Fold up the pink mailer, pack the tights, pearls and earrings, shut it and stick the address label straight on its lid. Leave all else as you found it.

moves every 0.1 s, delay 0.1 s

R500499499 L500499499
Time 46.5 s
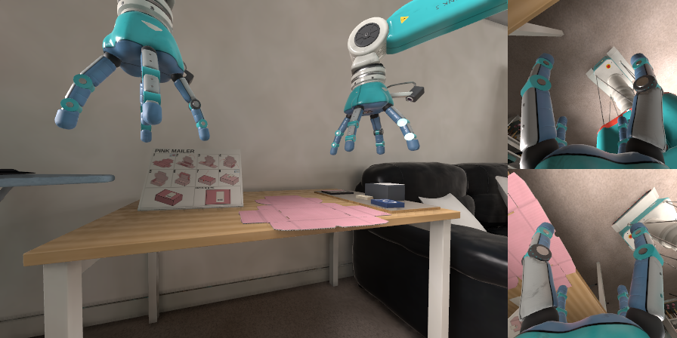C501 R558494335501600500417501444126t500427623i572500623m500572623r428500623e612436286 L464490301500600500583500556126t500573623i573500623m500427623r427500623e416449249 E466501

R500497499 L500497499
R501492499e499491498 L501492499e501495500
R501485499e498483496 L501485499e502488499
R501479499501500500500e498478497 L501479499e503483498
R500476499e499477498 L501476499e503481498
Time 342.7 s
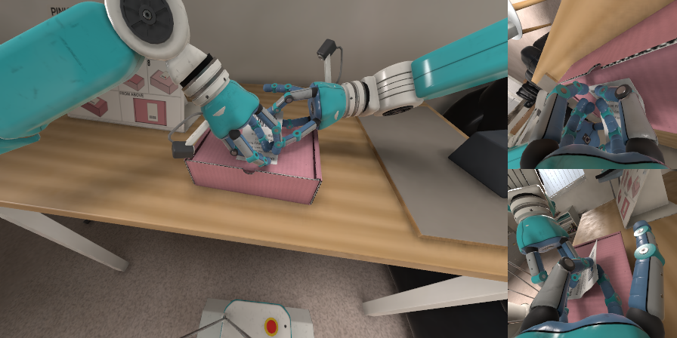C546 R506540319402520499519593532003t500492622i576500622m500509622r433500626e599481281 L504548303558582496419558506017t500514622i516500623m500483624r484500623e410523274 E505546

Rt500494501i514500492m500508501r477500488
Rt500495501i514500491m500508501r474500486 Lt500507503
Ri510500492m500506501r472500483 Lt500508503m500504498
Ri507500494r468500477
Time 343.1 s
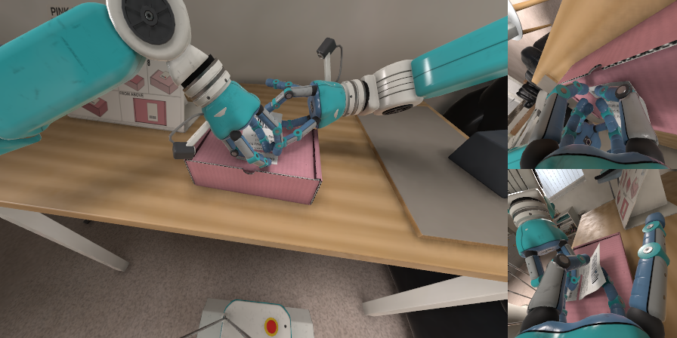C546 R506540320402520500519593531019t500485623i590500613m500518623r425500623e599481281 L504548302558582496419558507019t500514622i516500623m500481625r484500623e410523274 E505546

Ri506500495r469500474 Lt500509504m500506497
Rm500499500r468500473 Lt500510504m500507496
R501500498m500498500r468500471 Lm500508496
R502500502m500496499r469500471 Lt500511504m500510495
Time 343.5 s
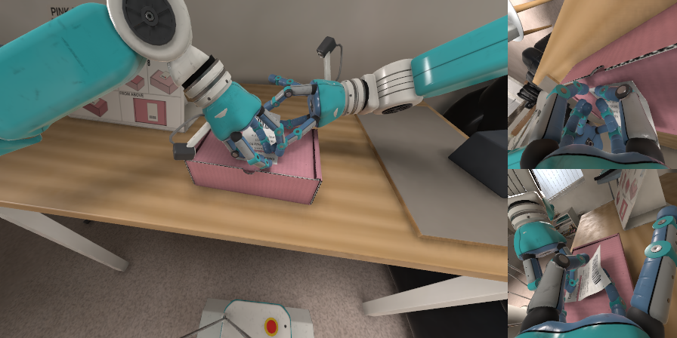C546 R506539321402520501519593531021t500485623i596500608m500519624r418500619e598481281 L504548301557582496419558507022t500514622i516500623m500479625r484500623e410523274 E505546

R503500505r470500470 Lt500511504m500511495
R505500508m500497500r472500471 Lt500512504m500513494
R507500511m500498500r474500470 Lm500515493
R511498513r476500470 Lt500512504m500517492
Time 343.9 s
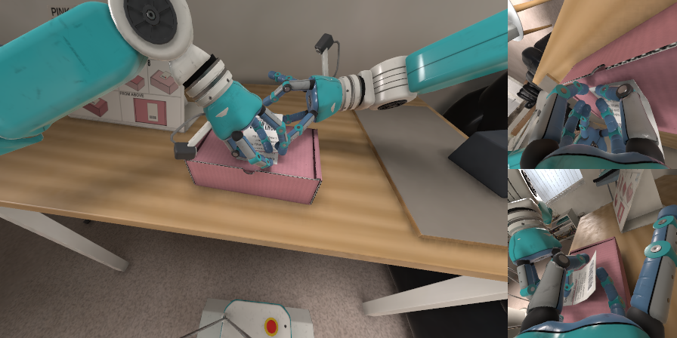C546 R506539326402519501519593530018t500485623i596500608m500516623r404500608e596482282 L505548302557582496419558507024t500515622i516500623m500478624r484500623e411523275 E505546

R522490511r480500473 Lt500512505m500516493
R533480511r501500501 Lm500499501
R540475505r506500506e522479495 Lt500513505m500493504
R539473497r507500507e526473491 Lm500492504
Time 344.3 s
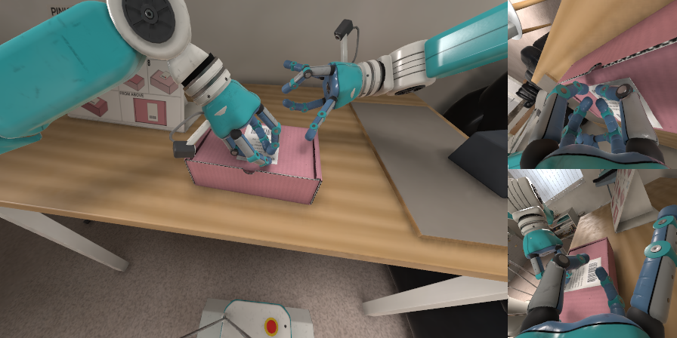C546 R519533330402521499519593531017t500485623i596500608m500515623r398500602e601475281 L504548303558582496419558506014t500515623i516500623m500488621r484500623e410523274 E505546

R535471488r505500505
R532469481500500501500 Lt500514504
R529470477 Lt500514505
R528470476
